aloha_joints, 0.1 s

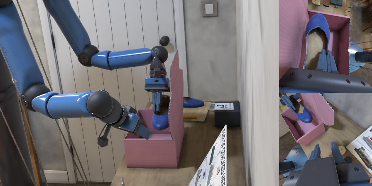R joints 31 14 89 46 -100 -81, 540 -305 224, 35 62 -70, 87 -50 -1, 36. L joints -8 18 79 32 -94 98, 534 31 167, -4 -52 -85, -100 6 1, 4. Torso joints 824. Base. Camera 817 -1494 801, -21 92 -34, 98 19 -10
[-0.145, 0.315, 1.379, 0.553, -1.638, 1.714, 0.04, 0.536, 0.251, 1.547, 0.804, -1.744, -1.414, 0.38, 0.824, 0.000, 0.000, 0.000]

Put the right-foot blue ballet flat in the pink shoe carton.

[-0.171, 0.338, 1.342, 0.556, -1.621, 1.719, 0.00, 0.536, 0.250, 1.550, 0.804, -1.745, -1.413, 0.38, 0.824, 0.000, 0.000, 0.000]
